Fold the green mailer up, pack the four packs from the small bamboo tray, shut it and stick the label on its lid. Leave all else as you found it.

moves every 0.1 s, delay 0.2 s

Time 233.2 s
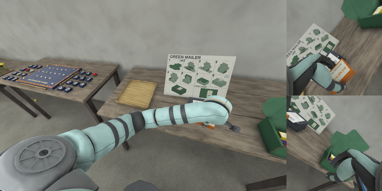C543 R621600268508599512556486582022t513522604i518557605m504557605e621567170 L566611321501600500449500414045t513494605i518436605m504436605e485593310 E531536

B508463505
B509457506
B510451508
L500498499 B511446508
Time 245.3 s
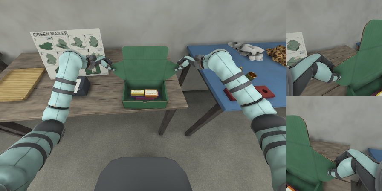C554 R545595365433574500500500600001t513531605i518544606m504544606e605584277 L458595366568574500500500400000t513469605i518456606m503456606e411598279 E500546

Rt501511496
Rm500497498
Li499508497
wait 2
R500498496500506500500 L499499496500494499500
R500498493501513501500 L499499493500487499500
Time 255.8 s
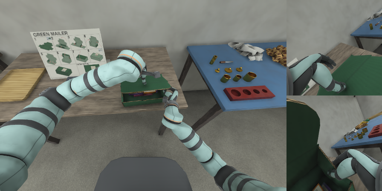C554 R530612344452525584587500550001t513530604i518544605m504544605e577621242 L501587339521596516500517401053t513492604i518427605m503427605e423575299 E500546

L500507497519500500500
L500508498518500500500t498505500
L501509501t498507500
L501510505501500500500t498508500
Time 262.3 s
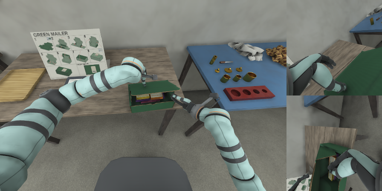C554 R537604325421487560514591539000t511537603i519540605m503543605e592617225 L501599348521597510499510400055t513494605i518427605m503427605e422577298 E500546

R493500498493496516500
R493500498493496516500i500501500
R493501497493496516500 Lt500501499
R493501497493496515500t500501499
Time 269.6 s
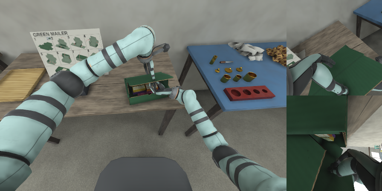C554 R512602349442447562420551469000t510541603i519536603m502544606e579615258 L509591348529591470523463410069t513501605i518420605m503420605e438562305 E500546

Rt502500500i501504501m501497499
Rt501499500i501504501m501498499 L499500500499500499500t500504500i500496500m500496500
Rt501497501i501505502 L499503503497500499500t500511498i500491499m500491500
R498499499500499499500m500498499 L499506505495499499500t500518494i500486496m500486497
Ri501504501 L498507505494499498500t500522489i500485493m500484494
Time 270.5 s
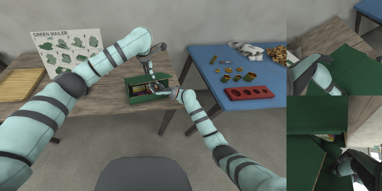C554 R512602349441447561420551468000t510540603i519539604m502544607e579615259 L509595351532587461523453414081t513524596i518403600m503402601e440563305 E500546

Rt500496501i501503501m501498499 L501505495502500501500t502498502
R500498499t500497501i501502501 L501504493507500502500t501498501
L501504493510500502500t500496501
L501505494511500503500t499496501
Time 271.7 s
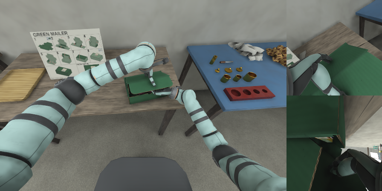C554 R512603349441447561421551468000t510539603i520541605m503545607e579615259 L509602349527594481525474407081t514520597i518401598m503400599e437569303 E500546

Lt499499501
R498495500i500499500 L499500498t499497502i499504502m500504502
R498493502t500500501 L499496498t498492506i499509506m500510506
R497492503 L499493498502500501500t498488506i499508504m500504501
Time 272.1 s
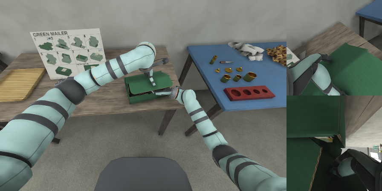C554 R512603349441447561421551468000t510539603i519541605m503545607e579615259 L509602349527594481525474407081t514520597i518401598m503400599e437569303 E500546

R497492504501499501500 L499492498t499474506i500516504m500510502
R497492504502499502500t501498500i500501500 L499492498502499501500t500452502i499531505m500521503
R497492504502500503500i499501500 L499493500t501453500i500530503m500520504
R497493504502500503500 L499495501502500500500t501461498i499525502m500515503
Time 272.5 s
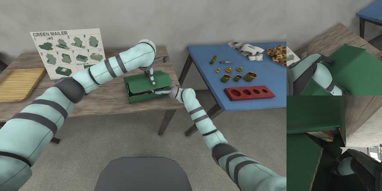C554 R511601350441446560421551467000t510539604i519541605m503545607e579614261 L509599349527595482525475407081t514513602i517410604m504405601e437568304 E500546

R497492505502500503500t507534477i496476485m502483490 L499498501t500475499i500517501m500510502
R496491505503500502500t508537474i496473483m502482489 L498501502501500501500t499489501i500509501m500505501
R496491505503500503500t508534475 L498502503t499501502i500501501m500500501
R497491506503500504500t508531477i498482488 L498503504t498511500i500494500m500496500
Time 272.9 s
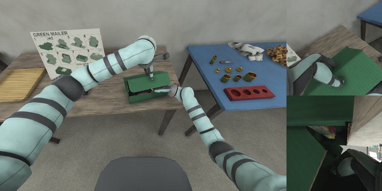C554 R510600352443442558419549469000t510542602i518539604m503545607e576614263 L509596351527595484526477406044t515481606i517429607m504421605e437566304 E500546

R496491506503500504500 L498503504t498518499i500489499m500493500
R496490505503500504500 L498503503500499500500t498518498i500489498m500493499
R497491505504500504500t508531477 L498503503t498513498i500492498
R497492504504500504500 L499503504500500500500t498508499i500494499m500497500
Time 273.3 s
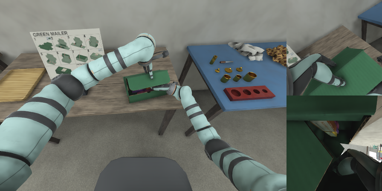C554 R509598354445437555417547471000t510544601i517533601m503545606e573614265 L508595353526595484526477406056t515490607i518425608m504419606e437565304 E500546

R497493503503500503500t507527481i499485489m501484491 L499504503t498504499i500495499
R498494502t505521488i499490492m501486493 L499506502502500501500t498503499
Rt503514494i500494495m501489495 L499507501i500498499
R499495500501500500500t502508498i502499499m499491497 L499506501502500501500t498500500m499500500
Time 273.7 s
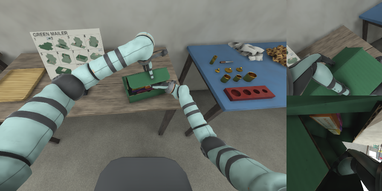C554 R508596356449431551414544473000t511545601i517533602m503545606e569613267 L507596356526595484527477406079t515506605i518416606m504413605e438565304 E500546

Rt501500502i503504502m498494499 Li500498499
Rt500497502i503505502m499495499 Li500497499
R499496500500500501500t499493502i501506502m500497499
Rt499493502
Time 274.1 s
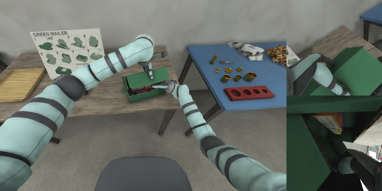C554 R508596356449431551414544473000t511544603i520536602m503546607e569613267 L507597357525596487527480406081t514511603i518416606m504413605e438566304 E500546

Rm500497499
Rt500495501i500501501 L499502499t499489503i500501500m500502500
R498494501500499500500t501497501i499500501m500496499 L498502501501500500500
R498493503500498500500m500495498 L498502503
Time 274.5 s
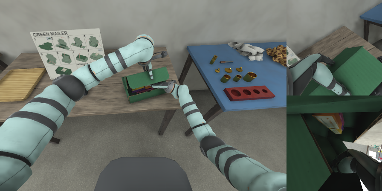C554 R508596356449430551414543473000t511543603i520540603m503546607e569613267 L507597357525596487527480406081t514511603i518415606m503412605e438566304 E500546

R498494503500498500500t501494501i499502501m500496498 L498501502
R497494503500498501500 L499501501
R497493503501497501500i499502501 L499501501501500501500m500501501
R498492503501497500500t506527483i497482490m502485491 L499500500
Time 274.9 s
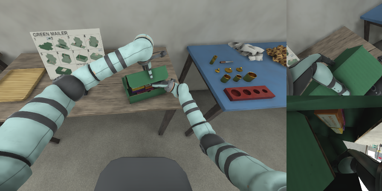C554 R508595357448431550415544471000t510542604i519540604m503546607e569612269 L506597358526596488527481406080t515508604i518418606m503414605e438566304 E500546

R498493503500498500500t508533477i496478487m502482489
R498493503500498500500t508532477i497478487 L499502499501501500500m500501500
Rt507527481i498481489m502484491 Lt497495501
Rt505521487i499486491m502487493 L499502498500500500500i499500500
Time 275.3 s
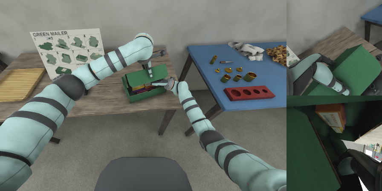C554 R507594359446431548416543468000t510545601i517537603m502545606e568610272 L506596359525596488527482406078t515506605i518417606m504414606e438565304 E500546

R499495500t503511495i500492494m501490495
Rt502505499i501496496m501492496
Rt502501501i502499497m502494497
Rt501496502i502503500m501496498 Lt497496501i500501500
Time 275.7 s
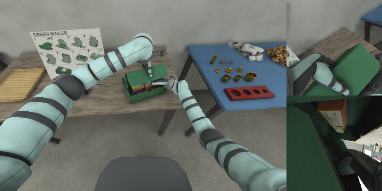C554 R507594359446431548416544467000t510546601i517535602m502544606e568609273 L506596360525596489527482405078t515506605i518417606m504414605e438565304 E500546

R499496499t499493503i501505502m501496499
R501500497t498494502
R505506493500500499500 L499501499
R509511490498500498500t498492502i501504501m500497498 L499500500
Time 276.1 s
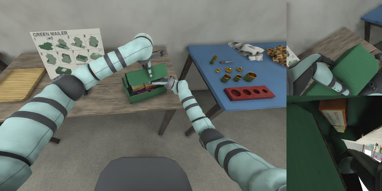C554 R507593360446431548416543468000t512545602i519537601m503545607e568609273 L506596360525596489527482405078t515506605i517417606m503414605e438565304 E500546

R511511489497499497500t497491502i501504501 L499498500t498493501i500497499
R511510488497499496500t498495502i501502501m500496498 Lt498491502i500498500m500502500
R512511488496500496500i502501501
R514512486497500496500t498496502 Lt499492502i501500500
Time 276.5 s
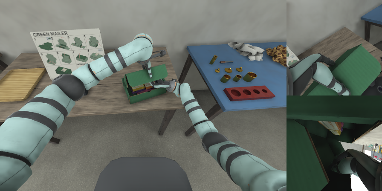C554 R511598357444433549417545466000t512544603i520539602m503544607e572611270 L506597360525596489527482405078t514507604i517419607m503415606e438565304 E500546

R516513484t497492502i502504501m501498499e508506485 Lt499493501i500502500
R518514481t497492502
R521515477t497492502 Lt500494501
R528510479t497494501i500501501
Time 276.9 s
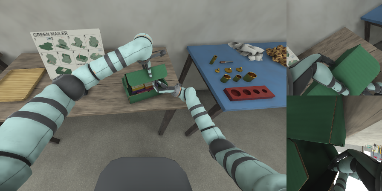C554 R516603352441438552420548464000t512544603i521539602m503544607e577613263 L506597360525596489527482405077t514506605i518417606m503416606e438565304 E500546

R537501488m500499499
R542495495 Lt500492502i500503501m500503500
R544493498t498498500i500498499m499498499
R535494499
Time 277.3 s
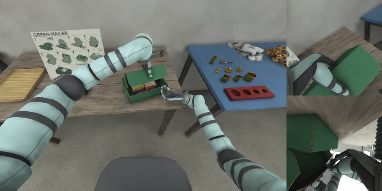C554 R530608343440438552420548464000t511541604i522542603m503543606e585615255 L506597360525596489527482405077t514506605i518418606m503416605e438565305 E500546

R517496499
Ri499499500 Lt501492501
hold
Rm500499500
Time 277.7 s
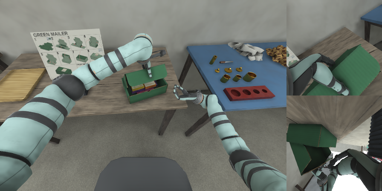C554 R545607343440438551420548464000t511541603i522540603m502542606e592612254 L506597360525596489527482405075t514505605i518418606m503417605e438565305 E500546

hold
Rt499498501m501500500
R498498499t499497501i499500500 Lt500493502
Lt500495501i499501500m500501500
Lt501496501i499500500
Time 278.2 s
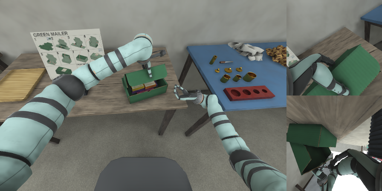C554 R545606343441438551420548464000t511541604i521540603m502542606e592612254 L506597360525596489527482405075t514505605i518418606m504417605e438565305 E500546

R499499500m500500499 Lt501494501i499501500
Lt501493501i500502500
Lt501494501
R499498499t499498500m499499500 Li500501500
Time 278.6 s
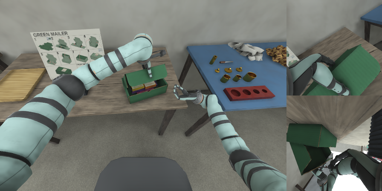C554 R544607343441438551420548464000t511541604i520541603m503543606e592612254 L506597360525596489527482405075t515505605i517418606m504417605e438565305 E500546

Ri500499499 Lt500496501
L499500499502500501500t500493501i500502500
L500503498506500503500
Ri500499500 L500507498510500504500t501491502i500502500m500502500
L500508498513500504500t500492501i500503500
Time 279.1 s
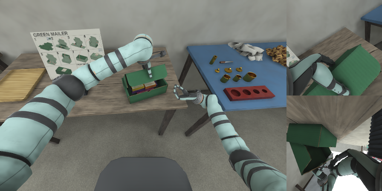C554 R544606343441438551420548464000t510540603i520540603m501542606e592612254 L506597360524597491527485405075t515506605i517419606m504417605e438565305 E500546

L500507498513500505500
L500507496513500505500m500502500
L501508495513500505500i500503500m500503500
L501508495513500505500t499494500i500504500
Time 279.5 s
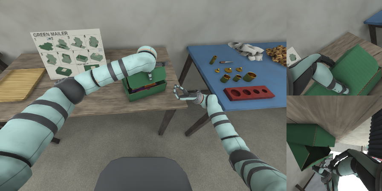C554 R544607343441438551420548464000t510540603i521540603m501542606e592612254 L506601360517598509527504404071t516502605i517420606m504418605e437569304 E500546

L501507495511500504500
L500503497506500502500t499493500m500502500
Ri499499500 Lt499493500i500503500m500503500
L499500499i500504500
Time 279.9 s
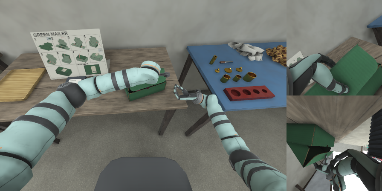C554 R544606343441438551420548464000t510540603i521540603m501542606e592612254 L507604359511596525526522406067t515501605i517422605m504420605e437572302 E500546

Lt499493500m500503500
Rt500498501
Lt499492501i500505501m500504500
hold
Rt500497501i500500499m501500500 Lm500503500
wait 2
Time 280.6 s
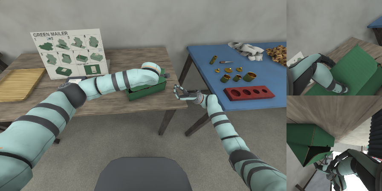C554 R544607343441438551420548464000t510540603i520540603m501542606e592612254 L507604359511596526526523406064t515499605i517423606m504422605e437573302 E500546

Rt500498500i499499500
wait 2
L498498501
L497497503
L497496503501500500500t498493500
Ri500499499 L498496502
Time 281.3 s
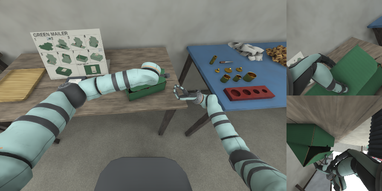C554 R544607343441438551420548464000t511540603i520540603m502543606e592612254 L507604359511596526526523406063t515499605i517424606m504423605e437573302 E500546

hold
Rm499500500 Lt499495500m500502500
Rt499498501 Lt500495500i501504500
Rt499498500
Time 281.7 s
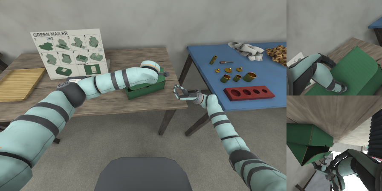C554 R544606343441438551420548464000t511540603i520540603m502543606e592612254 L506603360511596527526523406060t514497605i517425606m504424605e436572302 E500546

Lt500494500
R498498499501500499500 Lm500502500
R498497501505501497500
R497496502512501495500 Lt500494500i500504500
R495495503518500493500e499495512 Lt500494500m500503500
R494494505523500490500t500499501e501492516
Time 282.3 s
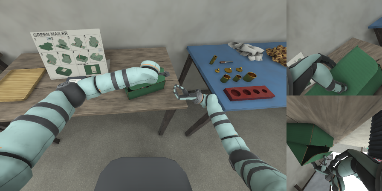C554 R544606343440438550420550466000t510539603i520539602m501542606e592611255 L506603360511596527526523406059t514496605i518426606m504424605e436572302 E500546

R493494506529500488500m501500499e501491518 Lt500493500
R492493505535499486500e501489520
R492493506540498484500e502486522 Lt500495500i499503500m500502500
R493493506544497483500e501484523 Lt500497500i499502500m500501500
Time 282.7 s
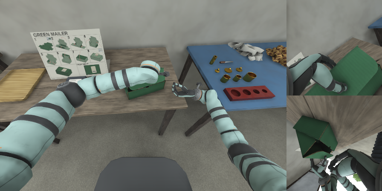C554 R541604344430433526429569488000t510539603i520539602m501542606e592609261 L506603360510596527526523406058t514496605i518426606m504425605e436572302 E500546

R494494505548495483500m500499500e501482524 Lt499498500i500501500
R496495506551492483500e501479526 Lt499498500
R498496506553489483500e500478527 Lt499498500i500500499
R502497507555486482500e500476526 Lt499499500
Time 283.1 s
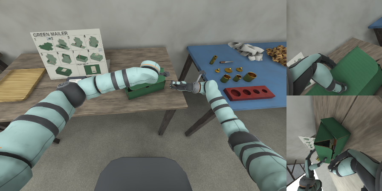C554 R538603346415450481447577536000t510540603i520540602m502543606e593602270 L506603360511596527526523406058t514496604i517427606m504425605e436572302 E500546

R506498509556484482500e499474525 Lm499500500
R510498510555481483500e499473523
R513498512553479483500e499472522
R517497514551477483500e498472521 Li500499501m501500500
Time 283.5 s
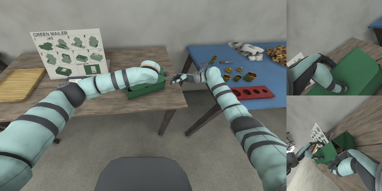C554 R540604348418508444451540577000t510540603i520540602m502543606e593592281 L506603360511596527526523406059t514497604i517427605m503425605e436572302 E500546

R520495515548475484500e497472519
R522493516544475484500e497473517
R522490517539475485500e497474515
R522488516535476486500e497475513
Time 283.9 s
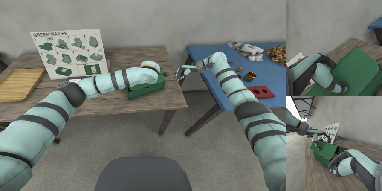C554 R548606355448570451427494568000t510539603i520540602m502543606e593580289 L506603360511596527526523406060t514497604i517426606m504425605e436572302 E500546

R521488515530478487500e497478510
R518486513526480488500e497480510
R516488510521482490500e497484507
R512489508516486492500e496486506
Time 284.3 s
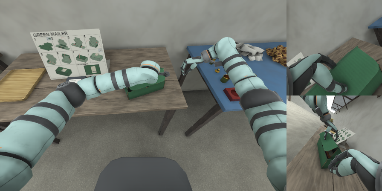C554 R560602364478596484406484531000t510539603i520540602m502543606e593569294 L506603360511596527526523406059t514497604i517425606m504425605e436572302 E500546

R509491506512490494500e497489506
R505493503507493496500
R501496500503497498500
hold
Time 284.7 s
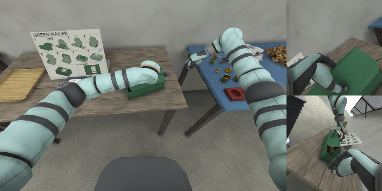C554 R567599369492599506401491505000t510539603i520540602m502543606e593564296 L506603360511596527526523406059t514497604i517426606m504425605e436572302 E500546

hold
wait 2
R499498498
R499498497
hold
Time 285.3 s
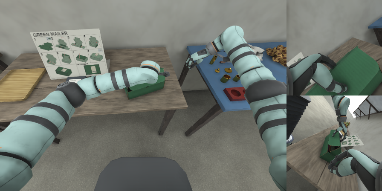C554 R567598370493599509400493502000t510539603i520540602m502543606e593563296 L506603360511596527526523406059t514497604i517426606m504425605e436572302 E500546

hold
hold
L500499499
L502499498 B501500502
L504499497500501500500 B502500505
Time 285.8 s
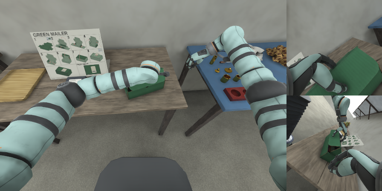C554 R567598369493599509400493502000t510539603i520540602m502543606e593563296 L506603360511596527526523406059t514497604i517426606m504425605e436572302 E500546

L506499496500502500500 B503499507
L508499495500502500500 B504499509
L510499493500502500500 B505499512
L512500492501503500500 B506499514
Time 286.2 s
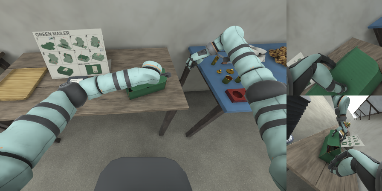C554 R567598369493599509400493502000t510539603i520540602m502543606e594563295 L509603359511596526525523406059t514497604i517425606m504425605e438572302 E500546

L513500492501504500500 B506499515
L514499491500504500500 B507499517
L516499489500504500500 B508499519
L517499489500504500500 B508498520
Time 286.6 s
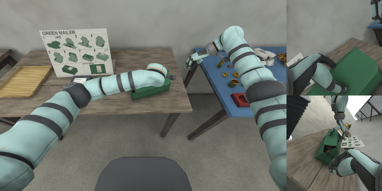C554 R567598369493599509400493502000t510539603i520540602m502543606e594563295 L515603356512596526520523405060t513497604i517425606m504425605e441573302 E500546

L518499488500504500500t499499500i500499499e512497500 B509498521
L518499486501504500500 B509498522
L518499486500504500500i500499500 B509499522
L519499486500505500500 B509499522
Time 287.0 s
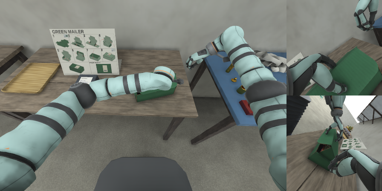C554 R567598370493599509400493502000t510539603i520540602m502543606e594563295 L523603351513596525514523404060t513497604i517425605m504425605e447573302 E500546

L518499485500505500500 B510498523
L518499484500505500500t499499501 B510498523
L518499485501505500500t499498501 B509498523
L517499485501504499500e511498499 B509498522
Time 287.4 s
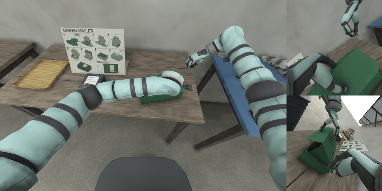C554 R567598370493599509400493502000t510539603i520540602m502543606e594563296 L531603345515596524508523403060t513498604i517424606m504425605e452573301 E500546

L516499484500504499500 B509498521
L515499485500504500500 B509499520
L514499487500504500500t500498500 B508499519
L512499487500504500500 B507499518
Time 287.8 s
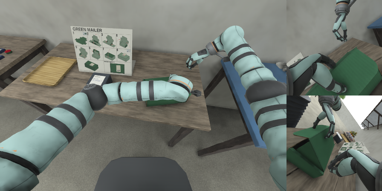C554 R567598369493599509400493502000t510539603i520540602m502543606e594563295 L540603338517596523501523403060t512497605i517424606m504425605e457573300 E500546

L511499487500503500500 B506499516
L510499488500503500500t500497500 B506499514
L508498490501503500500 B505499512
L506499492501502499500 B504499510
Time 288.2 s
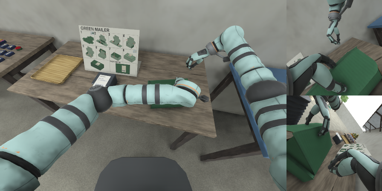C554 R567598369493599509400493502000t510539603i520540602m502543606e594563295 L546603332518596522496523403059t513497605i517424606m504425605e462573298 E500546

L504499494500501499500 B503499508
L503499495500501500500t500499499 B503499506
hold
L500499499
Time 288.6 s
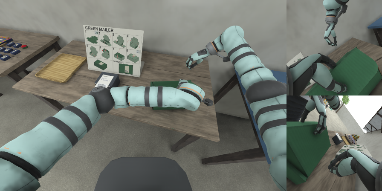C554 R567598369493599509400493502000t510539603i520540602m502543606e594563295 L549603329519596522493523403059t513496605i517424606m504425605e464573298 E500546

hold
hold
L499498499
hold
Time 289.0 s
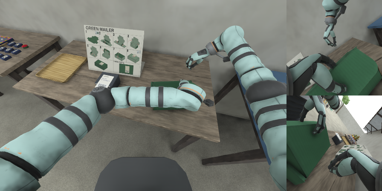C554 R567598369493599509400493502000t510539603i520540602m502543606e593563296 L549603329519596522492523403059t513497604i517424606m504425605e464573298 E500546

Lt500498501
hold
hold
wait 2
Lt500499500
